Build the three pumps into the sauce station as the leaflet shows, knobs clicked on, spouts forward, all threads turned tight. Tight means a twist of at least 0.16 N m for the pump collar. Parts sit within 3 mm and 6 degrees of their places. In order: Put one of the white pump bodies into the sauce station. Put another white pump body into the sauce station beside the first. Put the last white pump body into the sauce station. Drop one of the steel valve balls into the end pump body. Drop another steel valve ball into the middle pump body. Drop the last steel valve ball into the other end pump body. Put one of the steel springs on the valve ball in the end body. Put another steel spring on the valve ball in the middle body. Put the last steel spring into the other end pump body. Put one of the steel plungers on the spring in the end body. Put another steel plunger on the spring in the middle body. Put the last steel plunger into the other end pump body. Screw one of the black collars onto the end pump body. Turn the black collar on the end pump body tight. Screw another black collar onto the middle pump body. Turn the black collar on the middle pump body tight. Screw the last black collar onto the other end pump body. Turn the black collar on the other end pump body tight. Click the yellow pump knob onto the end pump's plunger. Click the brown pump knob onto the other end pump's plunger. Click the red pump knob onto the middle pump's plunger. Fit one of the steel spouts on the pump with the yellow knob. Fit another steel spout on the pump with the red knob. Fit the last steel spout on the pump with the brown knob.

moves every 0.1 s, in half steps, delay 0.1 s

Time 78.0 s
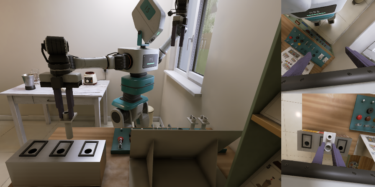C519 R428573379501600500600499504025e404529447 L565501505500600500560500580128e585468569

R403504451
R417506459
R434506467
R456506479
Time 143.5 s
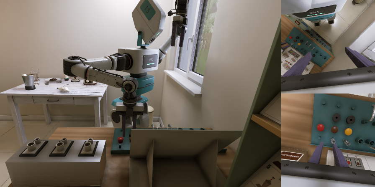C519 R493613408499600500600501505036e421531429 L565501505500600500560500580128e584468569

R520510509
R509506506
R501502502
hold
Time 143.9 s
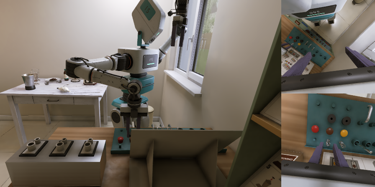C519 R496615410500600500600500505036e425532426 L565501505500600500560500580128e584468569

hold
R500510498
R500522500
R500528500
R500528500
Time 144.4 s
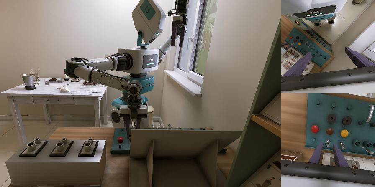C519 R496617410500600500600500505036e425532426 L565501506500600500560500580128e584468569

R500522500
R500514500
R500508500
hold
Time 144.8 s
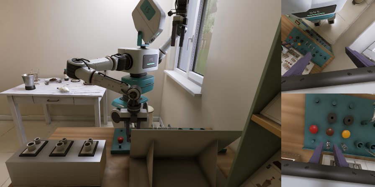C519 R496622410500600500600500505036e426532425 L565501505500600500560500580128e584468569

hold
R500498500500500500476
hold
R500500500
hold
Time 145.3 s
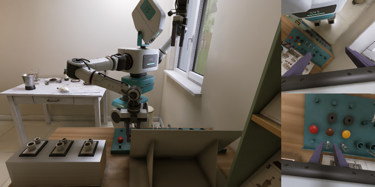C519 R496622410500600500600500505036e426532425 L565501505500600500560500580128e584468569

hold
hold
hold
hold
R500482500500500500494
